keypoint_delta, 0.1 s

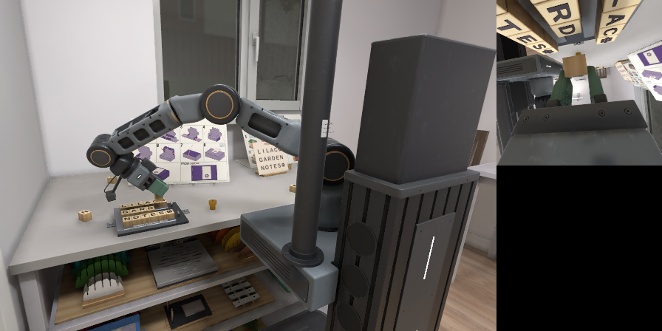R -255 287 777, 65 67 35, -47 0 88, 28. Base. Camera 1119, 1 26 97, 100 -3 0

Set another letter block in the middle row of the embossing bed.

R500514499498498506503499497 B500500500
